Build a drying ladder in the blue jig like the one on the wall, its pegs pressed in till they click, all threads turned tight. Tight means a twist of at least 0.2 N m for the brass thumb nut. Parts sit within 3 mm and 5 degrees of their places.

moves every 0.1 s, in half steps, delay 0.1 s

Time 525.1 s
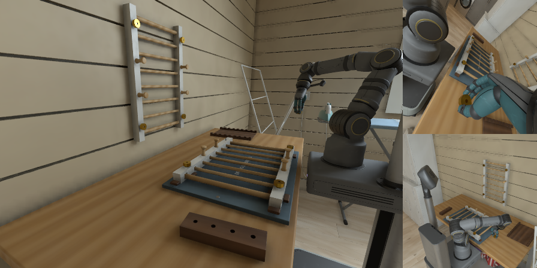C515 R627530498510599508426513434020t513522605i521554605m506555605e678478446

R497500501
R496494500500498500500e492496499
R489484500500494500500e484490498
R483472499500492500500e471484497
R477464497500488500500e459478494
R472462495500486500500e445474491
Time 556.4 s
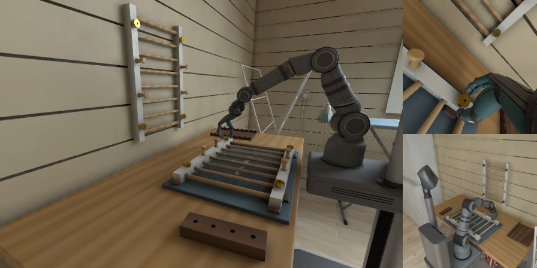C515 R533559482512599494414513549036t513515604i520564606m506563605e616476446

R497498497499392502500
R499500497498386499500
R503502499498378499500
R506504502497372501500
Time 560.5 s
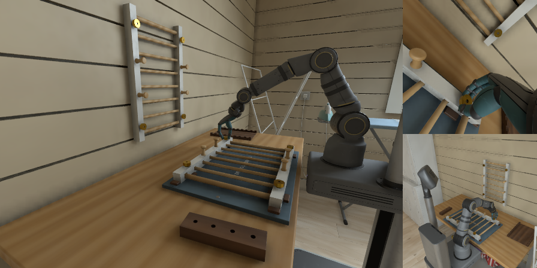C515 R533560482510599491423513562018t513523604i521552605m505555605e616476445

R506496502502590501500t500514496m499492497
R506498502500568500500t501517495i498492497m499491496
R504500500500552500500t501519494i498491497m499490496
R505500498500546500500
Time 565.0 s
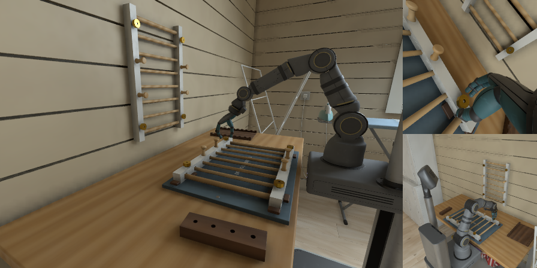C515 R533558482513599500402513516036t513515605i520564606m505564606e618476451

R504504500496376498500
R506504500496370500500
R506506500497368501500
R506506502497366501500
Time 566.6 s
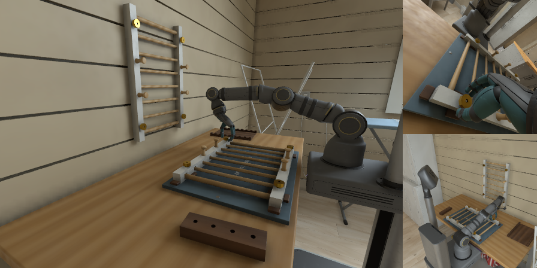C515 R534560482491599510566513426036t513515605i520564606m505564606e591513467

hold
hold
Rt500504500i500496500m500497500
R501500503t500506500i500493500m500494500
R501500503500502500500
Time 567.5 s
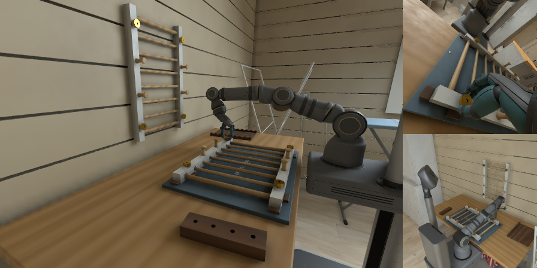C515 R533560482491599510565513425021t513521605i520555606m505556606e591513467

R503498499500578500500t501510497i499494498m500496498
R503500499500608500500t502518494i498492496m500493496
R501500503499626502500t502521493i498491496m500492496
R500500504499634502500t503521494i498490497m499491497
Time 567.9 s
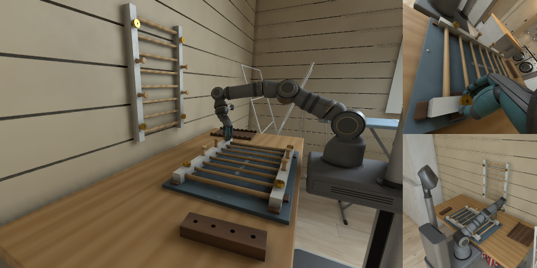C515 R534561482498599514520514403019t512522604i520553605m506555605e598506472

R500498506499636502500t503520494
R500498506500636500500
R500498506500636500500m500489496
R498496506500636500500
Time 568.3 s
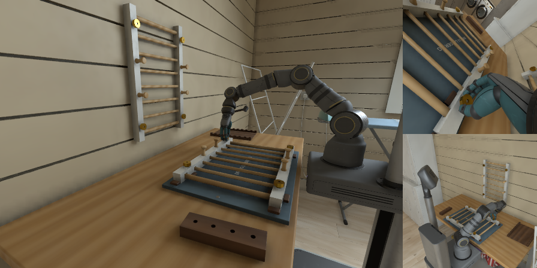C515 R534560482508599511439514422018t512523604i520553606m505556605e611490472

R498494506500634500500
R496494505502626501500
R497494503502618501500
R498492504502608501500
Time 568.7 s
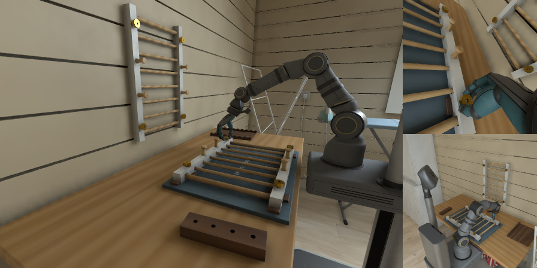C515 R533560482514599501401514492018t513523604i520554606m505555605e618479460

R498494504501602503500
R500494506502600501500
R501494507502600501500
R504496506500604500500
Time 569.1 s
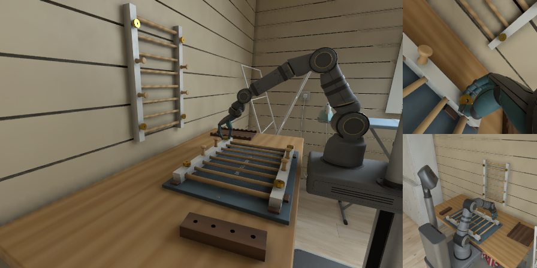C515 R533560482511599493417513554018t513523604i520554606m505555605e617476447

R505496504500612500500
R506498500500622500500
R505500498502630501500
R507502494502634501500
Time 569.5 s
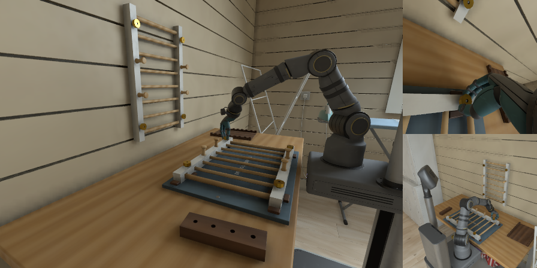C515 R533560482504599487473514595018t514523604i520554606m505555605e610479438

R507504494500636500500
R505504493500636500500
R504504495498636499500
R506502496498636499500
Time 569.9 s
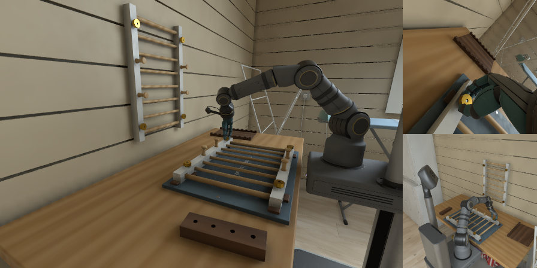C515 R533560482492599490555513582018t514523604i520554606m505555605e597489434

R505500498498634499500
R503500499498624499500
R500500500498608499500
R500500500498570499500
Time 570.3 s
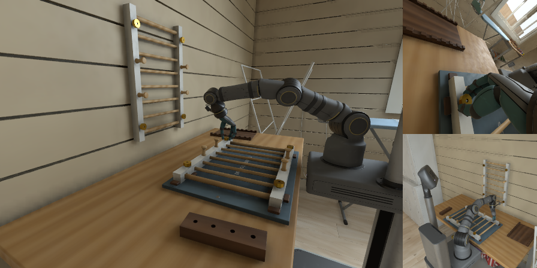C515 R534561482487599499598513515018t514523604i520554606m505555605e587505443

hold
R502498501
hold
hold
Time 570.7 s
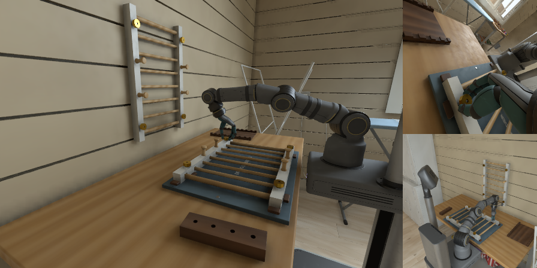C515 R534561482488599501599512493018t513523604i520553606m505555605e585511449

Rt501510497i499494498m500495498
Rt501500500i501500500m500499500
R500498500499498502500t500499500i500501500m500501500
R500498500499492502500t500499500i500502500m500502500
R502496501500462500500t500499500i499502500m500503500
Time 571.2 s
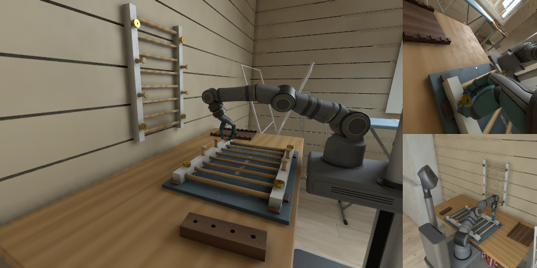C515 R534561482487599501599513493021t514521605i521554606m505556606e585511449

R504494502500428500500t500498500i499503500m500503500
R504494500502398501500t499492500i499510500m500507500
R503494499502384501500t499492499i500508499
R500496500500376500500t499495499
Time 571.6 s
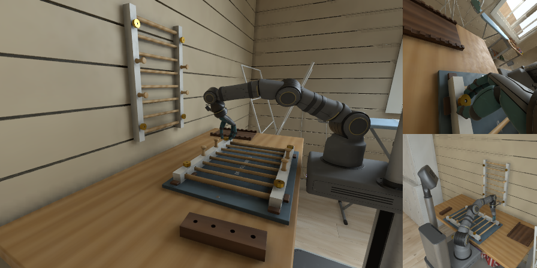C515 R534560482487599496594513530029t514518605i520559606m505560606e587503442

R497498501500372500500t499500500
R497500501500372500500
R498498499500372500500
R499496502500374500500t500501500i500499500
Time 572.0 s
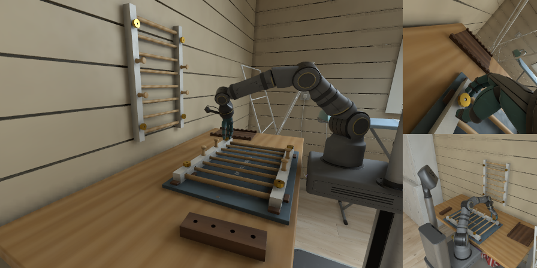C515 R534560481494599488544513589037t513514604i520564605m506564606e598489434

R497496503500374500500
R497496507499376502500
R497498507499380502500
R498502506499390502500
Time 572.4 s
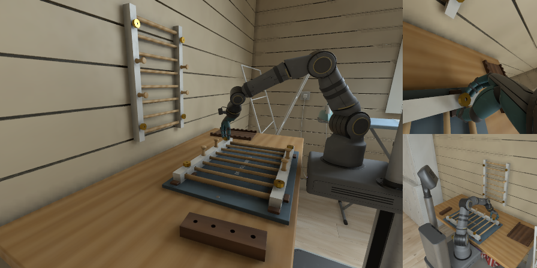C515 R533559481505599487466514593036t513515604i520563605m506564606e610479437

R497506501501406503500
R498506499501440503500
hold
hold
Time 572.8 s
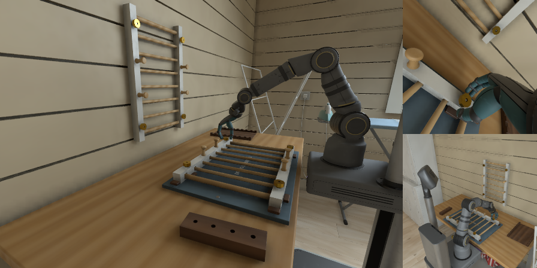C515 R533560482510599493418512556036t513515604i520563605m506564606e616476445

hold
R501500503
R501500503500500500500t500503500i500498500m500496499
R502500501503500503500t500505500i500496500m500494499
R502502501505500509500i500496500m500495500
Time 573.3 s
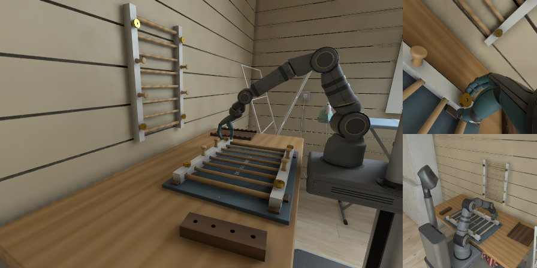C515 R533560482510599493417512555034t513516604i520562605m505562605e616476445

R502500501505502509500t500504500i500496500m500496500
R502500501t500504500i500496500m500496500
R500500500502504501500t500504500i500496500m500495500
R500500500500510500500t500504500i500496500m500495500
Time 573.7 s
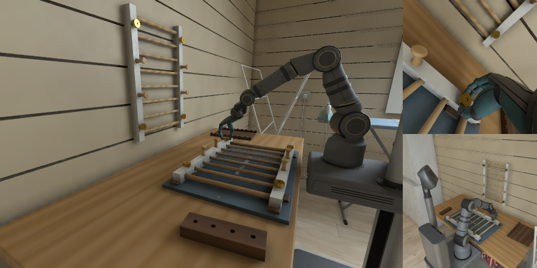C515 R533560482506600496417507556025t513520605i520558605m505557605e618475444

R499496502500530500500t500500499i500501500m500499500
R500494504500552500500t501509498i499497499m500496498
R500496504501570498500t502519494i499492498m499491496
R501498503501580498500t503525491i498488497m499488495
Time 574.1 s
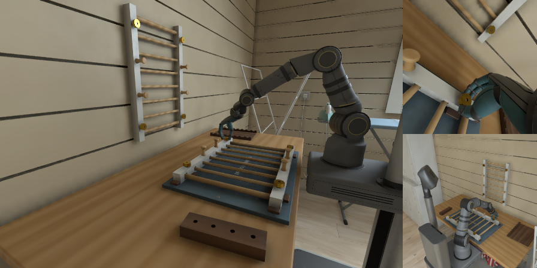C515 R533560482505600495428508569022t512522604i520557605m506556606e616475441

R502500501502584501500t502517495i499492498m499491496
R502502501502580501500t502516495i499493498
R502502501502554501500
R502502501500526500500
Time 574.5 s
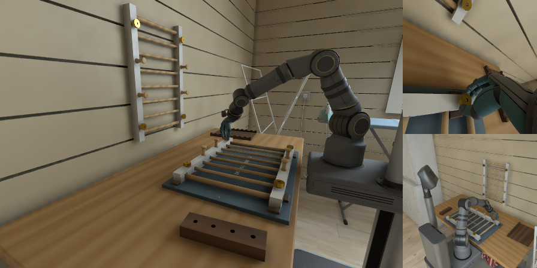C515 R533560482502600493476507597019t512524604i520555605m505555605e608480433

hold
Rt504518494i498492498m500490496
Rt504521493i498491497m500489496
Rt505523491i498489496m500488495
R501500503500508500500
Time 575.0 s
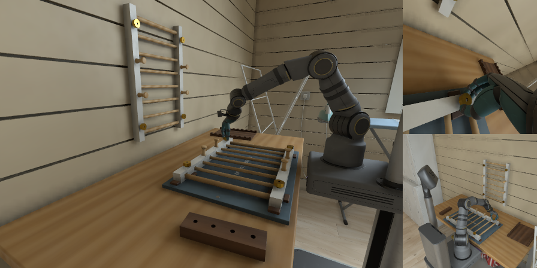C515 R533560482501600493481507598018t511524604i520556605m505555605e607480433

R500500504500516500500
R500500504500522500500t504522492
R500500504500522500500
R501500503500522500500
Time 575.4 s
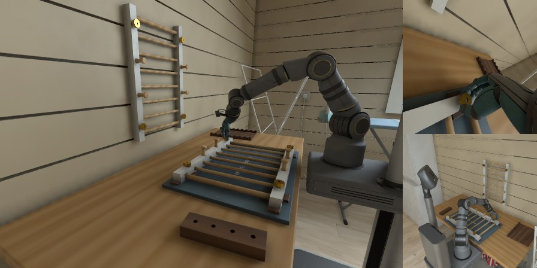C515 R533560482501600493492507599018t511524604i521555604m505554605e605482432

R501500503500522500500
R501500503500522500500
R501500503500522500500t506523491
R501500503500522500500
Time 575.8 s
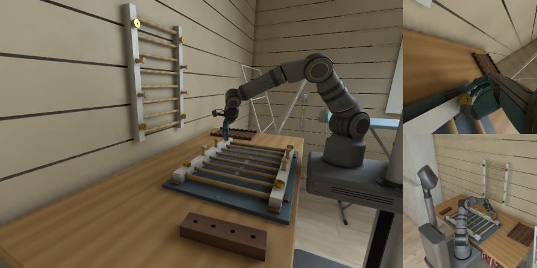C515 R533560482500600493504507600018t510524604i521555604m505554605e604483432

R501500503498522499500
R501500503498522499500
R501500503500522500500
R501500503500522500500t508523492i497489497
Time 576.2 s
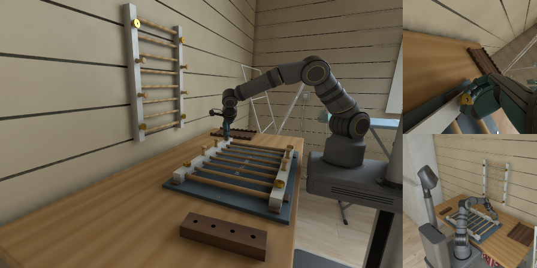C515 R533560482499600493518507598017t510525604i521555604m505554605e601486432

R503500503500522500500
R503500503500522500500
R501500503500522500500
R501500503501518498500
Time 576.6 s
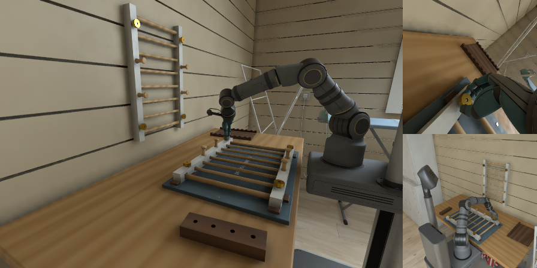C515 R534561482498600493531507595017t511524604i520555605m505553604e599488432

R498500504500512500500t508523491m500492497
R499500502500508500500
R501500503500508500500
R498500504500508500500
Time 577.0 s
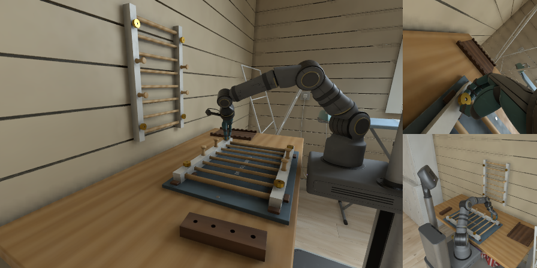C515 R534560482498600494539507592017t511525604i520555605m505552604e597490432

R498500504500508500500
R500500504500512500500
R500500504500518500500
R500500504500522500500
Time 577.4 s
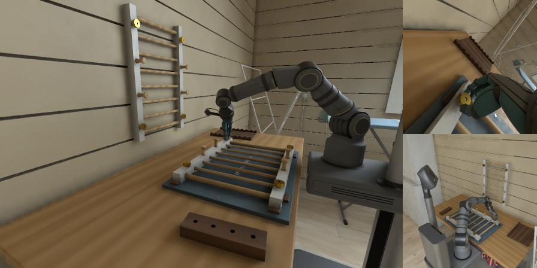C515 R534560482497600494544506589016t511525604i520555605m505552604e596491432

R498500504500522500500
R500502504500518500500t510523491i498488496m500493497
R500500504499512502500
R500500504499510502500
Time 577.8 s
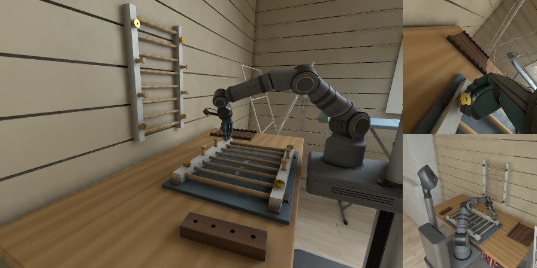C515 R534560482497600494555506583016t510525604i520555605m505552604e594493433

R500500504498508499500
R498500504498508499500
R498500504500508500500t512523491
R500500504500508500500
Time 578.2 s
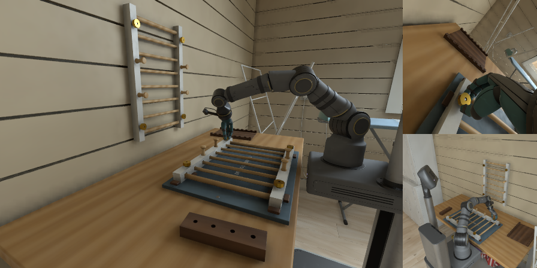C515 R534560482497600494559507581016t510525604i520555605m505552604e593494433

R500500504500508500500
R500500504500508500500
R500500504500508500500
R500500504500508500500
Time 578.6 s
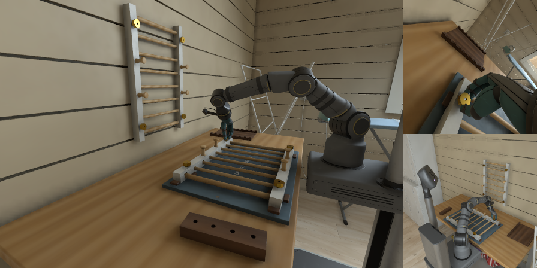C515 R534560482496600494563507578016t510525604i520555605m505552604e592495434

R500500504500510500500t513523490
R500500504499514502500
R500500504499518502500
R500500504500522500500t513523490i497487495
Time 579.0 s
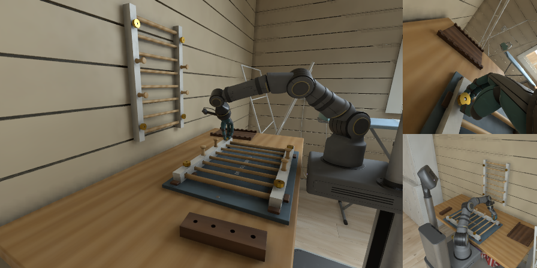C515 R534560482496600495569507572016t510525604i520555605m505552604e591497434

R500500504500522500500
hold
R500500506t514523490m500496498
hold
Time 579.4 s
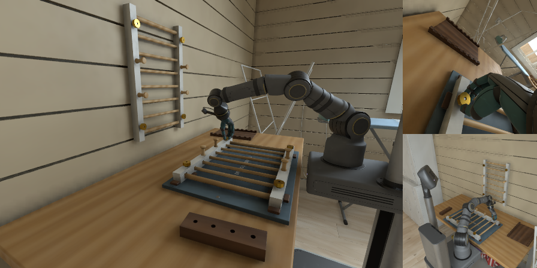C515 R534560481495600495575507566015t510525603i520556605m505551603e590499435

R499500508500502500500
Rt512522491m500498500
hold
R498500504500500500500
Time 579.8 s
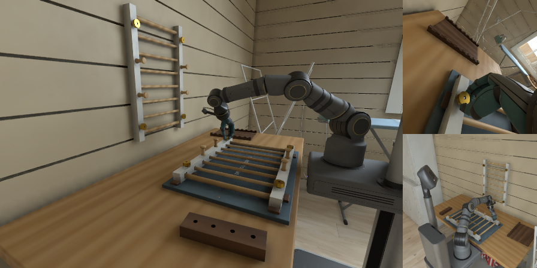C515 R534561481496600495575507565014t512526603i518556605m505549603e590499436

hold
hold
hold
R499500502500500500500
Rt510520492m500497498
